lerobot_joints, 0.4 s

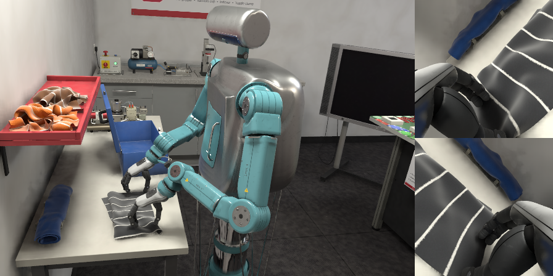R joints 12 29 -52 114 -6 -73 55, 377 -119 25, 4 0 -100, 100 7 4, 49, tips 16 15 124, 21 79 125, 4 79 125. L joints 9 28 -52 119 -11 -77 58, 352 114 34, 4 -1 -100, -100 2 -4, 50, tips 15 -14 125, 22 -79 125, 4 -79 125. Torso joints 440. Base. Camera 405 1156 768, -21 -90 -37, -98 20 6
{"right_j1.pos": 12.1, "right_j2.pos": 28.6, "right_j3.pos": -51.6, "right_j4.pos": 114.0, "right_j5.pos": -6.3, "right_j6.pos": -72.6, "right_j7.pos": 55.2, "right_grip.pos": 51, "right_thumb_x.pos": 15.6, "right_thumb_y.pos": 15.3, "right_thumb_z.pos": 124.1, "right_index_x.pos": 21.2, "right_index_y.pos": 79.1, "right_index_z.pos": 125.2, "right_middle_x.pos": 4.1, "right_middle_y.pos": 79.5, "right_middle_z.pos": 125.2, "left_j1.pos": 8.6, "left_j2.pos": 28.0, "left_j3.pos": -51.9, "left_j4.pos": 118.9, "left_j5.pos": -10.6, "left_j6.pos": -77.1, "left_j7.pos": 57.9, "left_grip.pos": 52, "left_thumb_x.pos": 15.2, "left_thumb_y.pos": -14.0, "left_thumb_z.pos": 124.5, "left_index_x.pos": 21.5, "left_index_y.pos": -79.2, "left_index_z.pos": 125.2, "left_middle_x.pos": 4.1, "left_middle_y.pos": -79.3, "left_middle_z.pos": 125.2, "t1.pos": 439.9, "forward.pos": 0.0, "left.pos": 0.0, "turn_left.pos": 0.0}

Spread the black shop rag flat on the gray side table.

{"right_j1.pos": 12.2, "right_j2.pos": 29.1, "right_j3.pos": -52.4, "right_j4.pos": 113.1, "right_j5.pos": -5.6, "right_j6.pos": -70.1, "right_j7.pos": 53.9, "right_grip.pos": 51, "right_thumb_x.pos": 14.7, "right_thumb_y.pos": 14.6, "right_thumb_z.pos": 124.7, "right_index_x.pos": 21.2, "right_index_y.pos": 79.8, "right_index_z.pos": 125.7, "right_middle_x.pos": 4.1, "right_middle_y.pos": 78.7, "right_middle_z.pos": 125.1, "left_j1.pos": 7.7, "left_j2.pos": 26.8, "left_j3.pos": -52.1, "left_j4.pos": 115.7, "left_j5.pos": -12.8, "left_j6.pos": -75.3, "left_j7.pos": 59.8, "left_grip.pos": 52, "left_thumb_x.pos": 15.1, "left_thumb_y.pos": -13.5, "left_thumb_z.pos": 124.7, "left_index_x.pos": 21.5, "left_index_y.pos": -79.2, "left_index_z.pos": 125.2, "left_middle_x.pos": 4.1, "left_middle_y.pos": -79.6, "left_middle_z.pos": 124.8, "t1.pos": 439.9, "forward.pos": 0.0, "left.pos": 0.0, "turn_left.pos": 0.0}
